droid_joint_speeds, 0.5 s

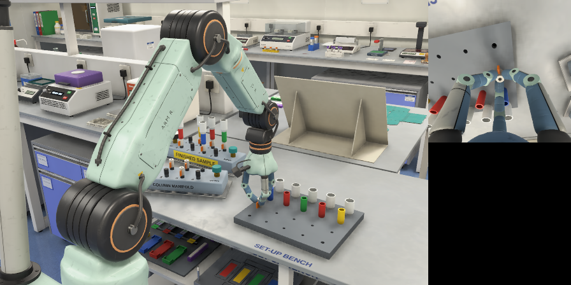R joints -1 31 98 0 42 -46, 502 9 48, 0 0 -100, 68 73 1, 9, tips 0 -12 145, 11 6 146, -11 6 146. Torso joints 270. Base. Camera -403 -520 635, 74 56 -37, 59 -81 -4

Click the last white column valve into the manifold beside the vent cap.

[-0.10, -0.13, -0.10, -0.02, 0.22, 0.03, 1.00, 0.000, 0.000, 0.000, 0.000, 0.000, 0.000, 0.000, 0.000, 0.000, 0.000, 0.000, 0.000, 0.000]
